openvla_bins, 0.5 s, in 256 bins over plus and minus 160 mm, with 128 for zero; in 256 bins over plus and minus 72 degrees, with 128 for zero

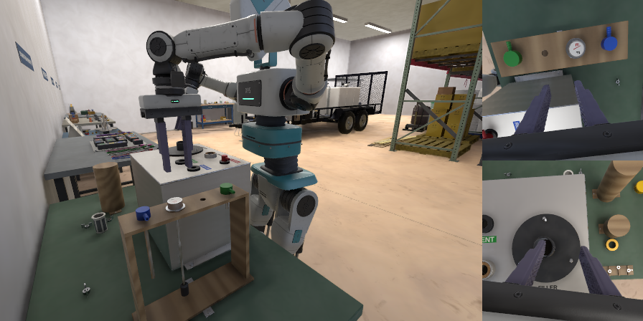R -268 -145 971, -27 96 4, -43 -16 89, 62. L -156 9 552, 2 96 29, -81 19 -56, 44. Base. Camera 522, -2 -96 -28

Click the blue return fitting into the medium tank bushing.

128 128 128 128 128 128 123 96 162 60 128 128 128 87 128 128 128
